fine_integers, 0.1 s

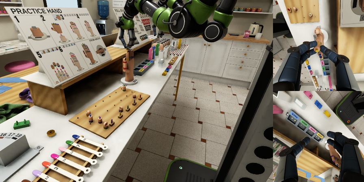R 494 -379 271, 0 -1 -100, -73 68 0, 45, tips 0 -31 146, 12 31 147, -12 31 147. L 584 -102 235, -5 2 -100, 97 -25 -6, 5, tips 0 11 145, 12 -12 146, -12 -11 146. Base. Camera 171 727 433, 34 -82 -46, -92 -40 4
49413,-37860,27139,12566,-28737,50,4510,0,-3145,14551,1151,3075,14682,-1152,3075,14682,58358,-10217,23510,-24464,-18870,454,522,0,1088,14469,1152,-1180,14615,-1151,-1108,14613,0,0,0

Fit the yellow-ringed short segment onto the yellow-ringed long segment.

49414,-37857,27139,12565,-28734,63,4486,0,-3131,14575,1152,3030,14721,-1151,3030,14721,58296,-10200,23224,-24464,-18870,453,0,0,-408,13784,1151,277,13949,-1152,350,13943,1,-2,0
